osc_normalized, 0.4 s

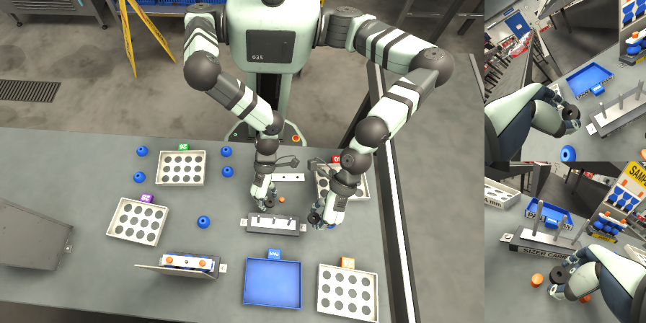R 546 34 894, 20 34 -92, 87 -50 0, 27, tips 13 12 104, 13 66 105, 5 37 63, -8 34 56. L 617 154 1006, 2 -36 -93, -100 -9 2, 16, tips 13 -19 104, 12 -59 105, 6 -37 56, -8 -35 50. Base. Camera 828 13 1771, -43 -8 -90, -10 99 -4

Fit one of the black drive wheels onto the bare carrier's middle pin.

[0.002, 0.003, -0.013, 0.000, 0.000, 0.000, 0.68, 0.000, 0.067, 0.000, 0.000, -0.065, 0.000, 0.000, 0.000, 0.000, 0.000, 0.000, 0.000, 0.000, 0.000, 0.000, 0.000, 0.000, 0.000, 0.98, 0.000, 0.000, 0.000, 0.000, 0.000, 0.000, 0.000, 0.000, 0.000, 0.000, 0.000, 0.000, 0.000, 0.000, 0.000]
